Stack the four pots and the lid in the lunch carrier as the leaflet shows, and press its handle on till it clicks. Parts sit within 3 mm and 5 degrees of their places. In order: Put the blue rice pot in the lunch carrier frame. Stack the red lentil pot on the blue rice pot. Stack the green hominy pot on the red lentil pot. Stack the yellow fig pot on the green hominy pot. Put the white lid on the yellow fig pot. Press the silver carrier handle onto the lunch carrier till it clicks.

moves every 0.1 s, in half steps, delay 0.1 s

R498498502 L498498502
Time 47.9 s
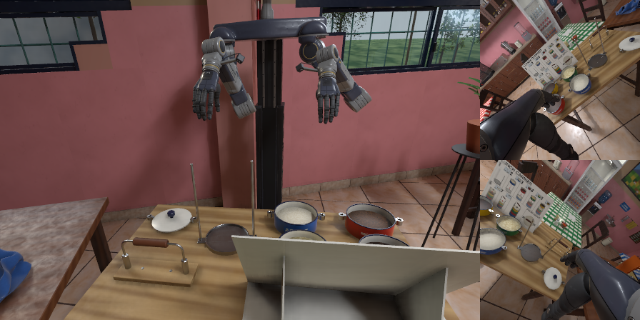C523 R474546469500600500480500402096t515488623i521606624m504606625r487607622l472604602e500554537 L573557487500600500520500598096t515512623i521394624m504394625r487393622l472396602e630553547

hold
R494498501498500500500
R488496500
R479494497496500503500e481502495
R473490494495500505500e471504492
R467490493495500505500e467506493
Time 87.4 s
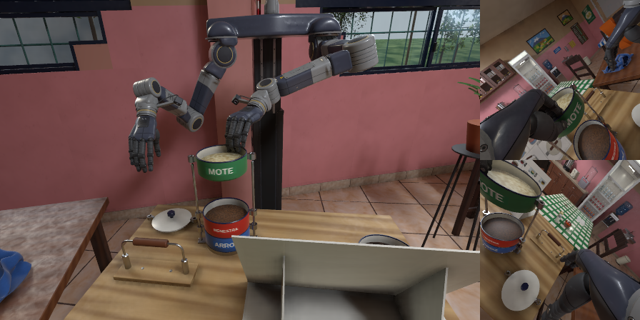C523 R427576436500600500505500400096t515488623i521606624m504606625r487607622l472604602e441563526 L492564424477589462550545574000t516459624i521446626m504447625r488443621l473438609e592504465

L502508502
hold
Lt499464480l500502500
hold
hold
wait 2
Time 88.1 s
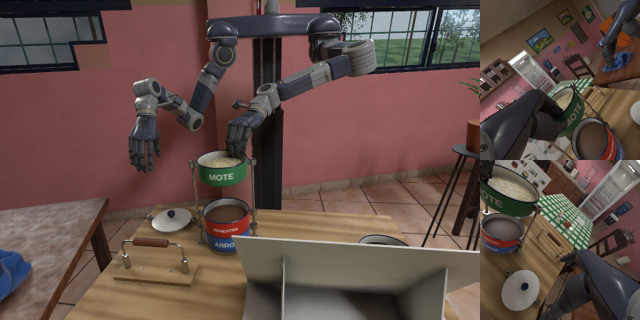C523 R427576436500600500505500400096t515488623i521606624m504606625r487607622l472604602e441563526 L492567424477589462550545574000t516459624i521446626m504448625r488444621l473439609e592507465

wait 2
L502518504e494510501
L502542504e490530503
L502566504e491550507
L504580502t498464479m501508496l500502499e491562511
L504582502e488560513
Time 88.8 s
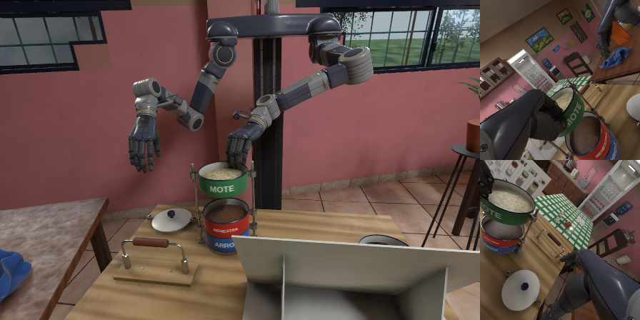C523 R427575436500600500505500400096t515488623i521606624m504606625r487607622l472604602e441563526 L492578424477590462550544574000t516459624i521446626m504448625r488444621l473439609e590513465

L502574504e488556515
L502554504e490542513
L502534504
L504514502
L504502502
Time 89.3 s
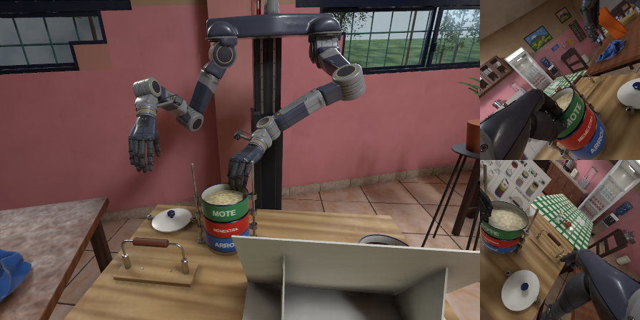C523 R427575436500600500505500400096t515488623i521606624m504606625r487607622l472604602e441563526 L492595424477590462550544574000t516459624i521446626m505448625r488444621l473439609e588525469

hold
hold
L502496502500500500500t498481491i499512495m500504498r500502499l500501500
Lt500499500i500501500m500501500r500501500l500501500
L502492502t500501500i500499500m500498500r500498500l500498500
L502486502t500502500i500497500m500497500r500497500l500496500
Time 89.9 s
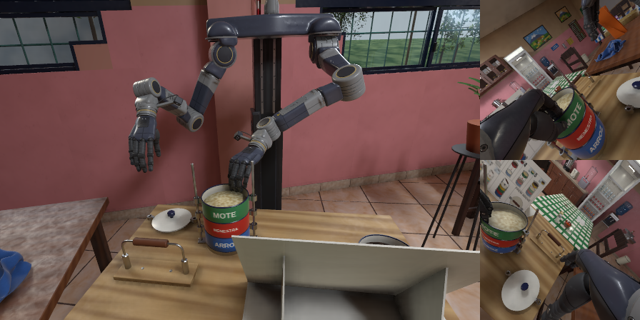C523 R427576436500600500505500400096t515488623i521606624m504606625r487607622l472604602e441563526 L492595424477590462550544574000t516460624i521446626m505447625r488444621l473439609e587525469

L505470505t499502499i500497499m500496499r500495500l500495500
L515456506t499507499i500490500m500492500r500492500l499492500
L547456512500494500500t499508500i500491500m500492501e545468493
L580464518500490500500i500494500m499493501r500497500l499497500e568474500
L599478516500488502500l500502500e583488512
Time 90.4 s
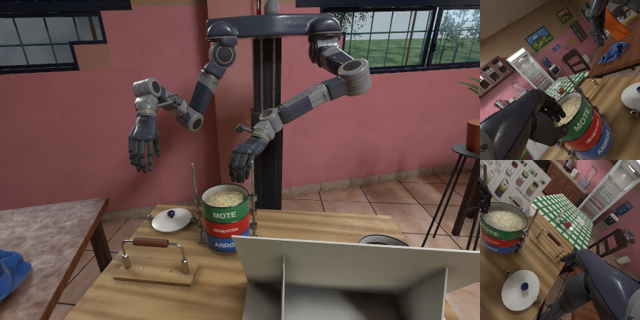C523 R427576436500600501505500400096t515488623i521606624m504606625r487607622l472604602e441563526 L499586425478589461548545575017t515469624i521436626m505438625r488435621l473430609e598519468

L606492509500488502500e584490518
L606504503500488500500e581498526
L605514495500488500500e579502532
L604522488502488500500e572502535
L601528484502488500500e566506538
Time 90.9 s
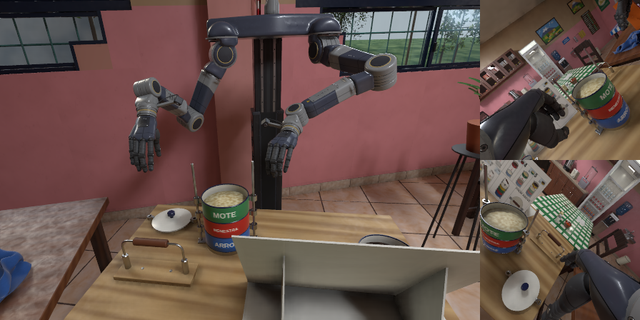C523 R427575436500600500505500400096t515488623i521606624m504606625r487607622l472604602e441563526 L527586425482589458539545580020t515471624i521436625m504436625r488435621l473433609e620519475

L599532478500488500500e558510539
L598534474500486500500e550512538
L594536471500486500500e542514537
L593538467500488500500e536516537
L589540462500488500500e528518534
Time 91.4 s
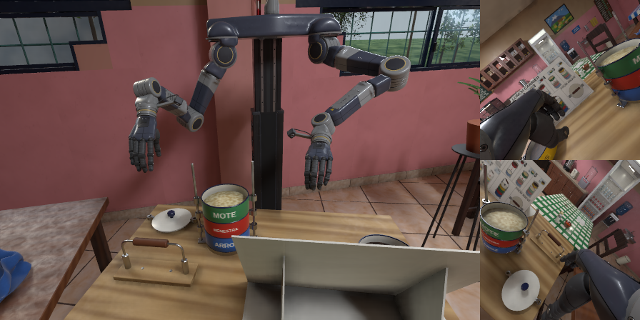C523 R427575436500600500505500400096t515488623i521606624m504606625r487607622l472604602e441563526 L554595418487589457529545585020t515471624i521436625m504436625r488435621l473433609e633523486

L588542458500488502500e519522528
L586540454500488502500
L585538450500488500500
L579534445500488500500
L573530442498488500500e487526505
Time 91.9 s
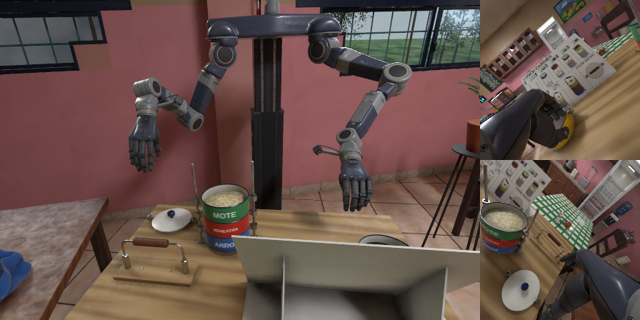C523 R427575436500600500505500400096t515488623i521606624m504606625r487607622l472604602e441563526 L577607405491589456519545587020t515471624i521436625m504436625r488435621l473433609e636530493

L559522449498490500500
L541514463500492500500
L521506480
hold
hold
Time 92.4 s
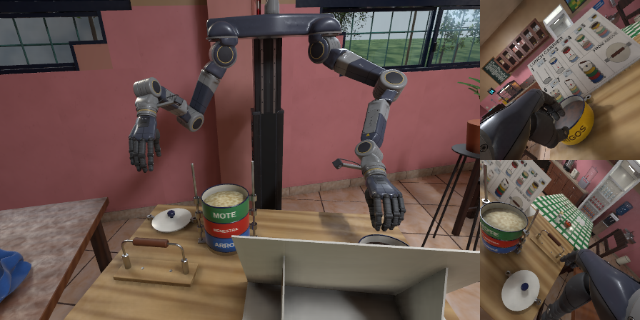C523 R427575436500600500505500400096t515488623i521606624m504606625r487607622l472604602e441563526 L589611394494589456513545588020t515471624i521436625m504436625r488435621l473433609e634533493

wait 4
L500500502
hold
hold
L500498502
hold
L500508502
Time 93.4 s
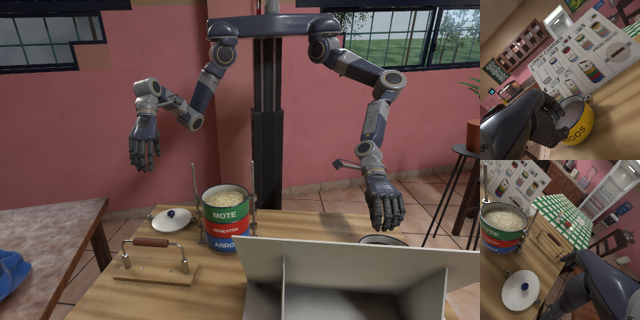C523 R427575436500600500505500400096t515488623i521606624m504606625r487607622l472604602e441563526 L589612394494589455513545588020t515471624i521436625m504436625r488435621l473433609e633534493

L502528502
L502542502e478542511
L502544504e475540509
L502532504e479528506
L502514502
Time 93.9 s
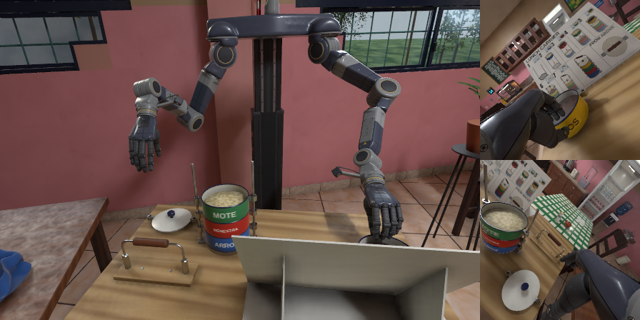C523 R427575436500600500505500400096t515488623i521606624m504606625r487607622l472604602e441563526 L589621394494589455513545588020t515471624i521436625m504436625r488435621l473433609e629542495

hold
hold
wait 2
Lt500495500i500505500m500505500r500504500l500504501
hold
Li500505500m500505500r500504500l500504500
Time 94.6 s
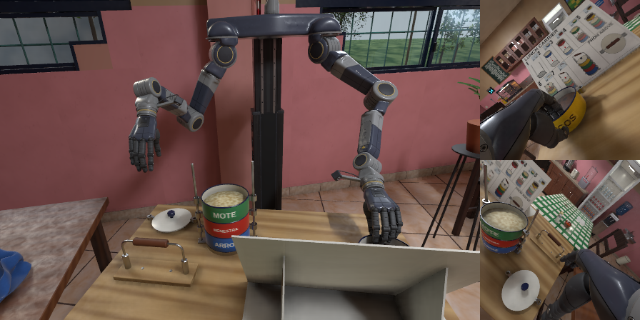C523 R427575436500600500505500400096t515488623i521606624m504606625r487607622l472604602e441563526 L589622394494589455513545588016t515469624i521438626m504438626r488437621l473434609e628543495

Lt500496500i500506500m500506500r500504500l500506500
Lt500496500i500505500m500505500r500499500l500506500
Lt500496500i500506500m500506500r500499500
Lt500496500i500501499m500506499l500507499
Lt500496500i500501499m500501499l500507499
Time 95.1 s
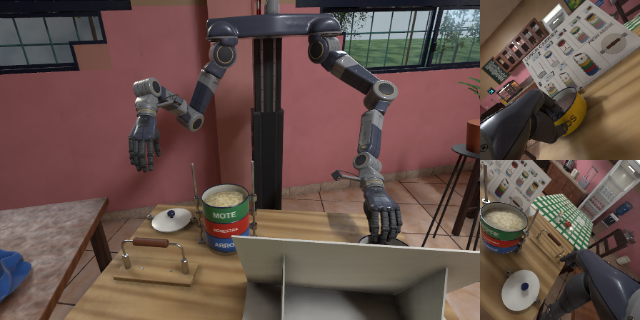C523 R427575436500600500505500400096t515488623i521606624m504606625r487607622l472604602e441563526 L589621394494589455513545588004t515463624i521443626m504445626r488438622l472439610e628542495

Lt500499500i500502499m500502499l500507499
L500500504t501486495i499511497m500505498r500502499l500507500
Lt503473486i499519492m501510495r500504499
Lt505463478i498524489m501513493r500505498
Lm501513493
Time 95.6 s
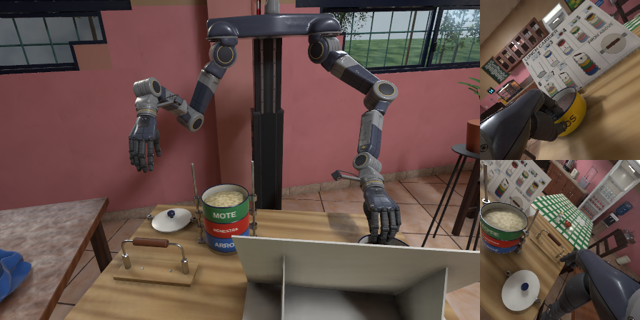C523 R427575436500600500505500400096t515488623i521606624m504606625r487607622l472604602e441563526 L589622394494589455513545588000t516459624i524446626m504447625r488440621l472450609e628542495

L498486504r500504499
L494466503i496523488
L483442504
L467420510e525436473
L454408517498498500500r501505498e520422466
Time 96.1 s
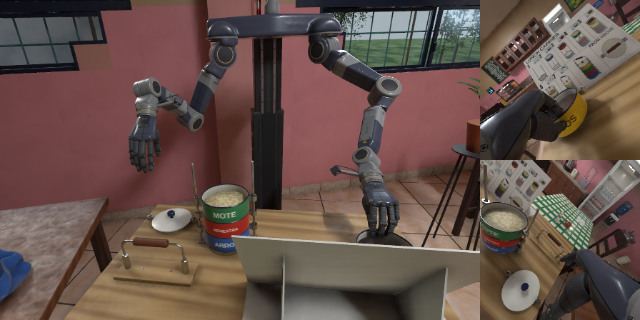C523 R427575436500600501505501400096t515488623i521606624m504606625r487607622l472604602e441563526 L586613395494589456513545589000t516458623i522446626m505447625r487440621l472451609e633533492

L445404520e509422463
L439404521e498426464
L435408520e490430465
L431410522e482438466
L429412524e474446467
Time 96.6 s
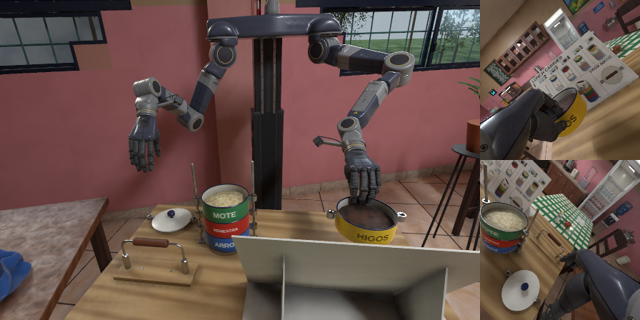C523 R427575436500600500505500400096t515488623i521606624m504606625r487607622l472604602e441563526 L570589400494590456512545589000t516458623i522446626m505448625r488441621l472451609e633513482

L425416523e470450468
L423420523498498502500e462456467
L420424525e454460466
L418426526
L414432528498500500500
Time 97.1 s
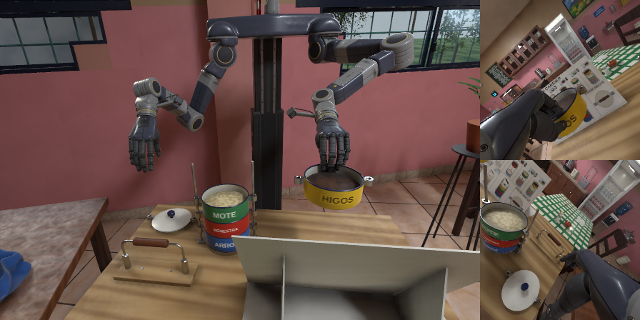C523 R427576436500600501505501400096t515488623i521606624m504606625r487607622l472604602e441563526 L549568406494589456511545589000t516458623i522446626m505448625r488441621l472451609e622501474

Re498496498 L412436530e435476468
L410442529e425474469
Re500498498 L408446529e421482472
L406454531498498500500e416494476
L403460533t504466480i497524488e408496481
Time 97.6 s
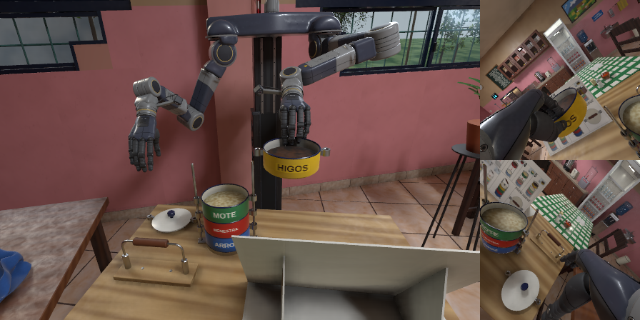C523 R427576436500600501505501400096t515488623i521606624m504606625r487607622l472604602e441563526 L524553414495589456510545589000t516458623i522446626m505448625r488441621l472451609e602496466

L399466532e401494486
L399480534e402504492
L399492534496500502500e395510499
L399506534e399520506
Re498498498 L412514530e408524513
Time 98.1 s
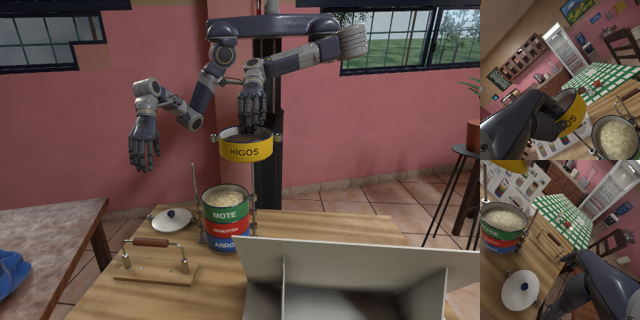C523 R427575436500600500505500400096t515488623i521606624m504606625r487607622l472604602e441563526 L498548421495589455510545589000t516458623i521446626m505448625r488441621l472451609e581496464

L435520524e426520513
L462516516
L487504507
L502498504
hold
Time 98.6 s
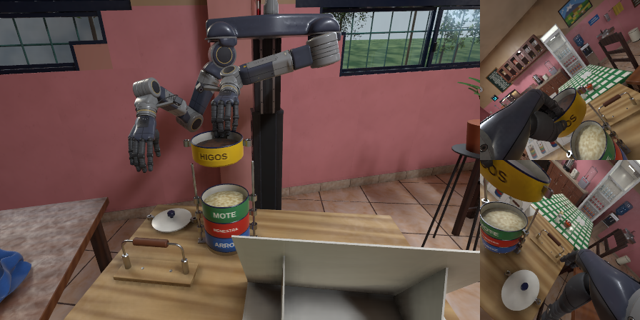C523 R427576436500600500505500400096t515488623i521606624m504606625r487607622l472604602e441563526 L482552426495589455510545589000t516458623i521446626m505448625r488441621l472451609e565500467

hold
hold
L502504502496492500500
L502512500492486499500
L502524500492486499500
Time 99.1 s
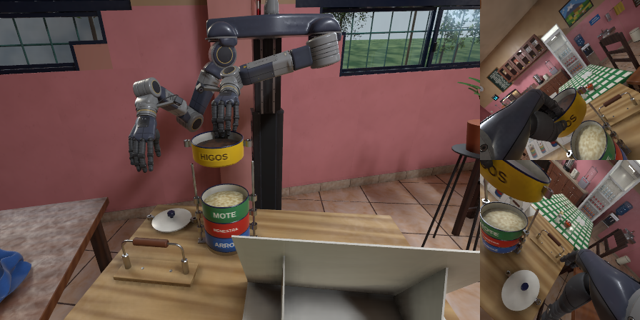C523 R427576436500600500505500400096t515488623i521606624m504606625r487607622l472604602e441563526 L483553426497589454506546588000t516458623i521446626m505448625r488442621l472451609e562502468

L502532500492490499500
L504542502
L504544502e487520507
L503538504
L502524504
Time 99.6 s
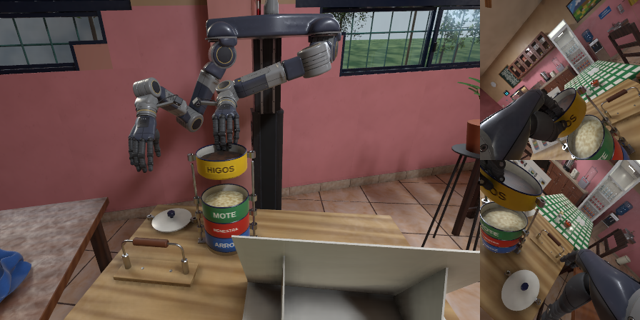C523 R427576436500600501505501400096t515488623i521606624m504606625r487607622l472604602e441563526 L483564425500587451501549587000t516458623i521446626m505448625r488442621l472451609e558508470

L502510504t503467481r500505498
L504500502
hold
hold
hold
